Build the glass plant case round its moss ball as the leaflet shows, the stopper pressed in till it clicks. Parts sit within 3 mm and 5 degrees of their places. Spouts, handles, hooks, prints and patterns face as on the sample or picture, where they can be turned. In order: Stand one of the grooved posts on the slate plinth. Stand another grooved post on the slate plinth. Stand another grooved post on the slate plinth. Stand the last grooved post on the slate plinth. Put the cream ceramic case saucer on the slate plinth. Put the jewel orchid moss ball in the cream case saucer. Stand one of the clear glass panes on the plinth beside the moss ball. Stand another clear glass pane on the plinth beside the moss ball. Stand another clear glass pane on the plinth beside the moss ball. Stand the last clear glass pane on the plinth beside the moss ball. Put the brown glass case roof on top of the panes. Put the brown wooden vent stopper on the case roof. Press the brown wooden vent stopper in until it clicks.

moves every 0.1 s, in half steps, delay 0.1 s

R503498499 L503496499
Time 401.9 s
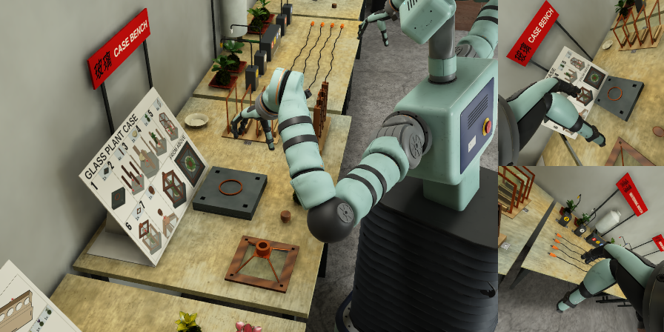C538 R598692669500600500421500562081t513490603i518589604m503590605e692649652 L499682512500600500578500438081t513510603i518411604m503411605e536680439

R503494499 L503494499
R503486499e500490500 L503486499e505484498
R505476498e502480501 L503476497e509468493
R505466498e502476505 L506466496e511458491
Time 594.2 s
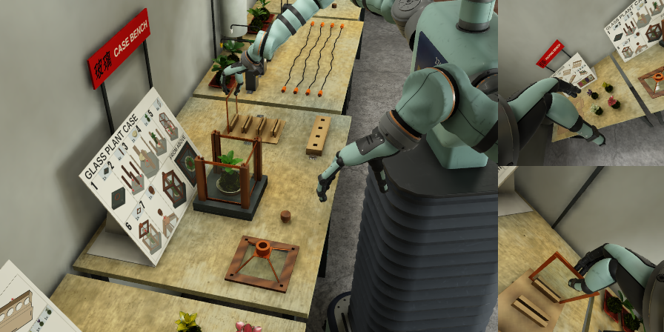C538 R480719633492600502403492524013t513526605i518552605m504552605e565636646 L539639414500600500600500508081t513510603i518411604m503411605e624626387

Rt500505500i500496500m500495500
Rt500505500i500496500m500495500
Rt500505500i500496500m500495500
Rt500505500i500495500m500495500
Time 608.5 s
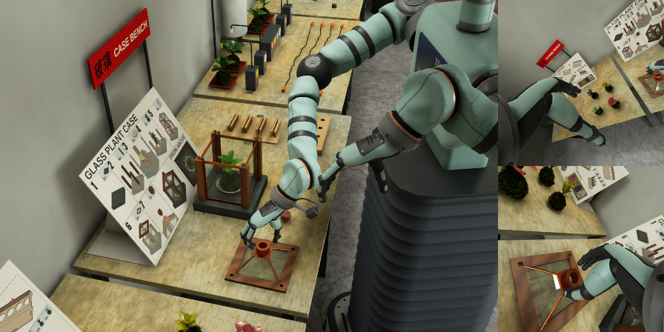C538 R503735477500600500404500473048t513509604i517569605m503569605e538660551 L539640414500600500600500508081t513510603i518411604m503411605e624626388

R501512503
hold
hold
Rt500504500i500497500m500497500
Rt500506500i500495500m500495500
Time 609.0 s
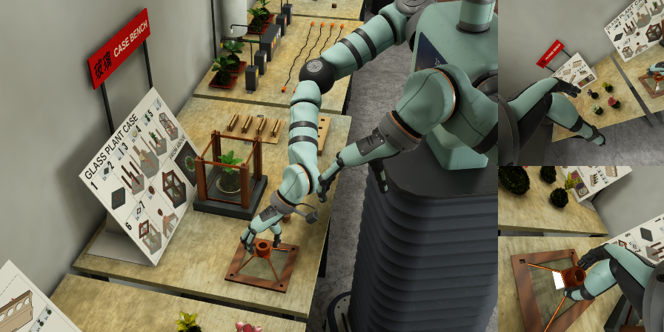C538 R503737477500600500404500473047t513510604i517569605m503569605e539662551 L539640414500600500600500508081t513510603i518411604m503411605e624625388

R501498503m500495500
Rt500505500i500495500m500495500
Rt500504500i500496500m500495500
Rt500504500i500496500m500495500
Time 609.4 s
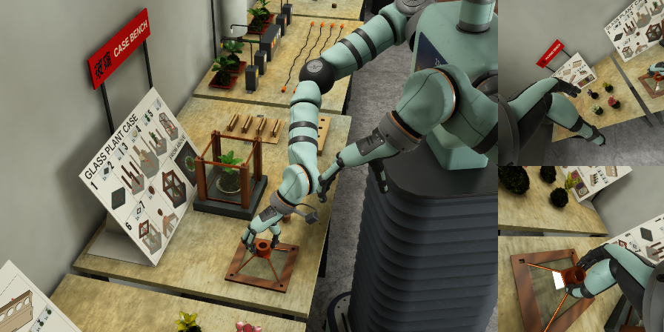C538 R503737477500600500404500473034t513516604i517563605m503562605e539662551 L539640414500600500600500508081t513510603i518411604m503411605e624626388

Rt500504500i500496500m500495500
Rt500501500i500496500m500495500
Rt500499500i500499500m500499499
Rt500506499i500498500m500498499
Rt501513498i500495499m500497499
Rt501518496i500491498m500495498
Rt501513497i500493498
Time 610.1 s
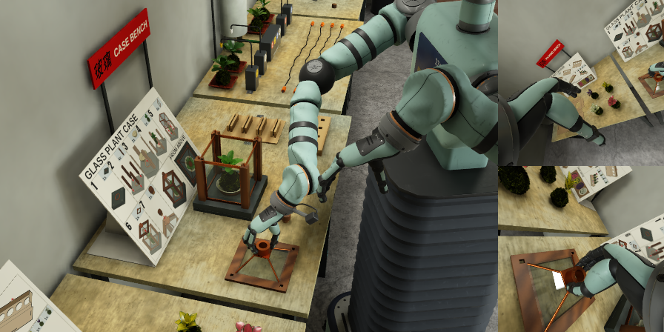C538 R503737477500600500404500473027t513519604i518559605m503559605e539662551 L539640414500600500600500508081t513510603i518411604m503411605e624626388

Rt500511498m501494499
Rm501494499
Ri500493499
hold
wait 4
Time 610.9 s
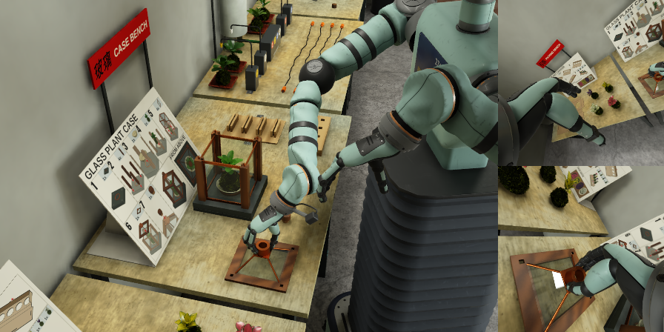C538 R503737477500600500404500473028t513519605i518559605m504559606e539662551 L539640414500600500600500508081t513510603i518411604m503411605e624626388

hold
hold
hold
R503494503
R503488503
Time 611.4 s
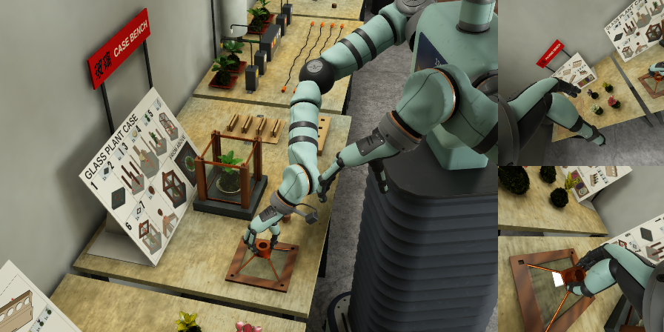C538 R503737477500600500404500473028t513519605i518559605m504559606e539662551 L539640414500600500600500508081t513510603i518411604m503411605e624626388

R501474503500498500500e491480501
R501460504500494500500t501512497
R498444512500486500500t501514497i499493498
R495434521500478500500t501515496i499492498m500494498
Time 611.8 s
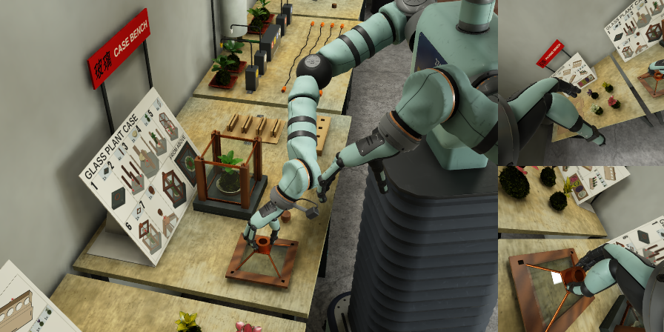C538 R503731478500600500405500470028t513519605i518558605m504559606e535656555 L539640413500600500600500508081t513510603i518411604m503411605e624626388

R494428530500472500500t502517496i499491498m500493498
R493424533500466500500
R490422535500462500500e475440559
R490424535500462500500t501516496e481440555
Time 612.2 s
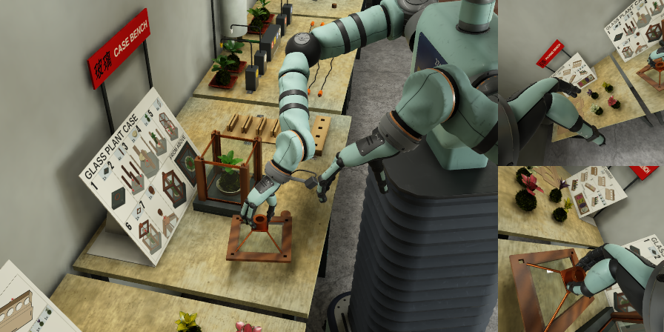C538 R501716484500600500414500449027t513519605i517559605m503559606e529644568 L539640414500600500600500508081t513510603i518411604m503411605e624626388

R490424535501462498500e487444555
R490422535501462498500e492448552
R490422535500462500500e496450547
R489426537498462499500e500456549
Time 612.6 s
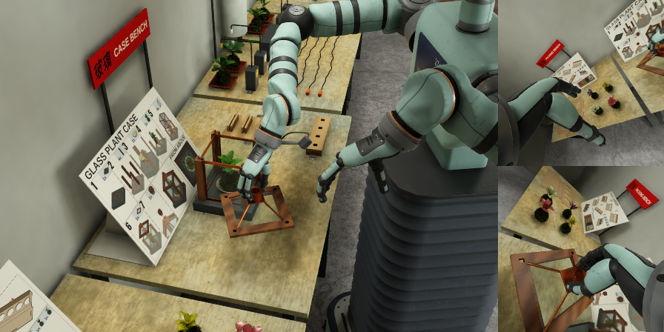C538 R498700491500600500433500426027t514519605i517559605m503559606e527632580 L539640413500600500600500508081t513510603i518411604m503411605e624626388

R487438544498462499500
R484450552500462500500
R482470564500462500500
R477484572500462500500
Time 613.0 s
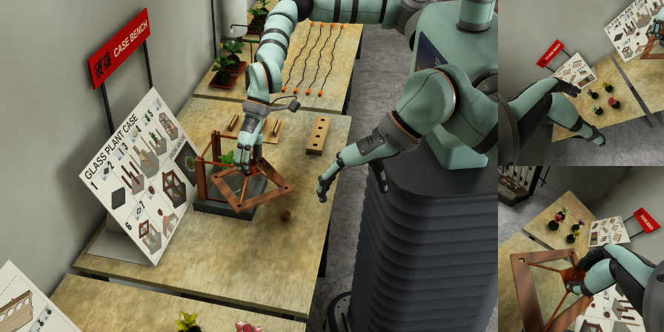C538 R495688501500600500457500410027t514519605i517559605m503559606e528629592 L539640414500600500600500508081t513510603i518411604m503411605e624626387

R476492576500462500500
R475496578501462498500
R475498578501462498500
R475496578500462500500
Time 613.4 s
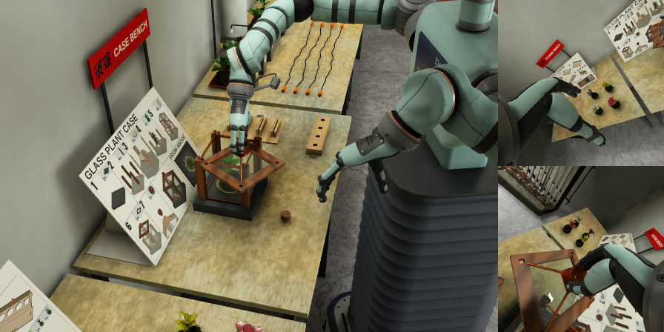C538 R490687518500600500485500401027t514519605i517559605m503559606e531636603 L539640414500600500600500508081t513510603i518411604m503411605e624626387

R478492577500464500500
R478490577500464500500t499516496i500490497
R478492569500466500500
R482496559500470500500
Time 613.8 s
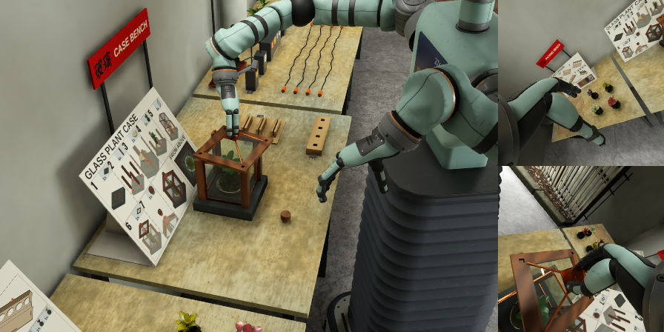C538 R484686534500600499513499401027t513519605i517558605m503559606e532640606 L539640414500600500600500508081t513510603i518411604m503411605e624626387

R489504543502480501500
R496512524502488501500
R499512510
R501506504
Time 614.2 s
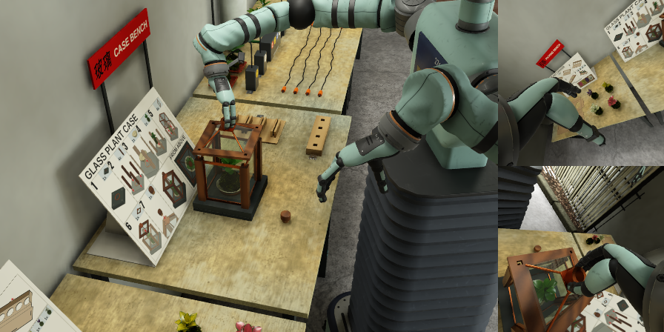C538 R482688542500600499527499404027t512519605i518558605m503559606e532642605 L539640414500600500600500508081t513510603i518411604m503411605e624626387

Rt502516496
hold
hold
hold
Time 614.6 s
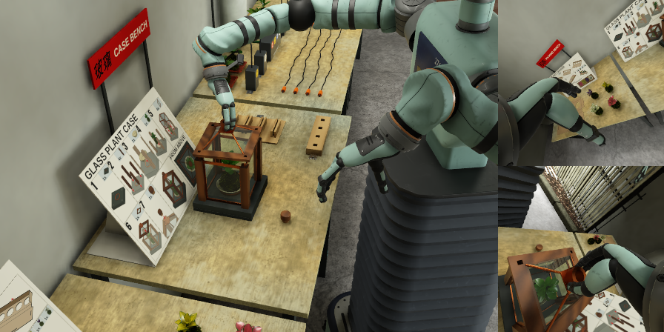C538 R482689542500600500527500404027t512519605i518558605m503559606e532642605 L539640414500600500600500508081t513510603i518411604m503411605e624626387

hold
R503500503500502500500
R505502504499504502500
R507504505499508504500
R507506505498508506500
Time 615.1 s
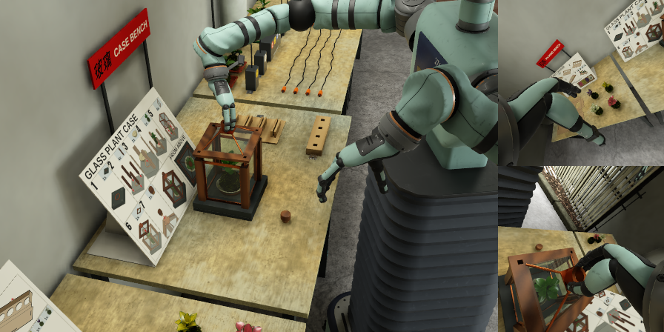C538 R482690542499600500525500403027t512519605i518558605m503559606e533642607 L539640414500600500600500508081t513510603i518411604m503411605e624626387

R505510504499506504500
R503510503e501502503
R501506503e499500497
R501504503e499502497
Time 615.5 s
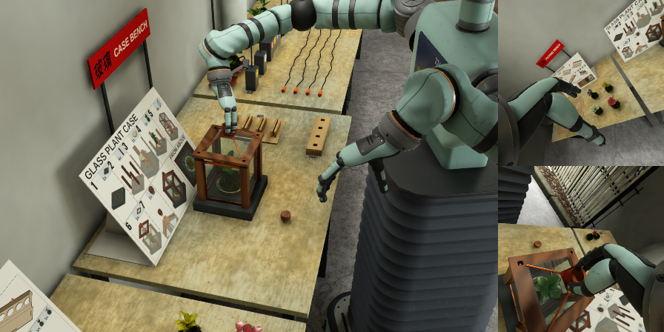C538 R482693543497600499521500402027t512519605i518558605m503559606e534643609 L539640414500600500600500508081t513510603i518411604m503411605e624626387

hold
hold
hold
R503498503
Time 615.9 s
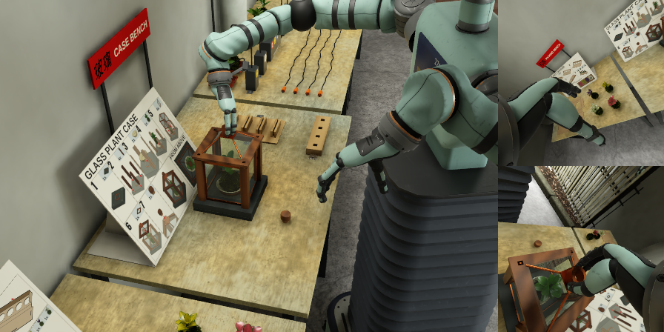C538 R482694543497600499521500402027t512519605i518558605m503559606e534643609 L539640414500600500600500508081t513510603i518411604m503411605e624626387

R503500503t503516496m500492497
R504502501
R504502501
hold
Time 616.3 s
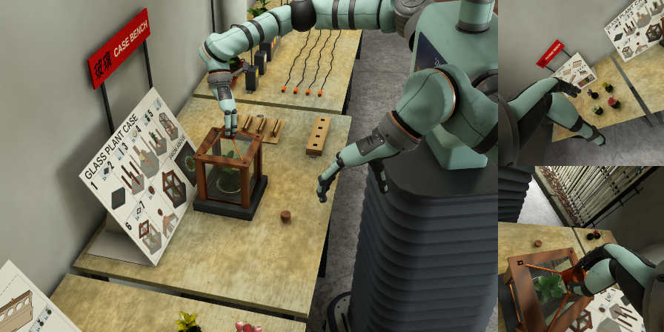C538 R483695543497600499521500402027t512519605i518558605m503559606e534644609 L539640413500600500600500508081t513510603i518411604m503411605e624626387

R502500505
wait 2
Rt502512497i499493498m501494498
Rt501504499i500498499m500498499
Rt500499500i500501500m500501500
Rt500499500i500501500m500501500
R501500503t500498500i500501500m500502500
Rt500497500i500502500m500502500
Rt500494500i500506500m500506500
